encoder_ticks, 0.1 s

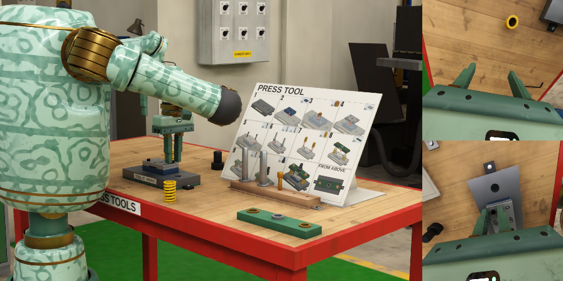R joints 73 15 -83 112 112 -122 -147, 350 -8 70, -2 -1 -100, -98 -22 2, 20. L joints 84 62 -75 114 127 -118 15, 431 303 159, -1 0 -100, -97 -26 0, 72. Torso joints 349. Base. Camera -397 -1616 439, 47 87 -18, 88 -47 0
2874,2219,1098,3317,3317,660,378,20,3007,2758,1190,3343,3488,703,2224,72,349,0,0,2048

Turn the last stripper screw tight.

2868,2216,1103,3316,3318,650,315,20,3007,2758,1190,3343,3487,703,2224,72,349,0,0,2048
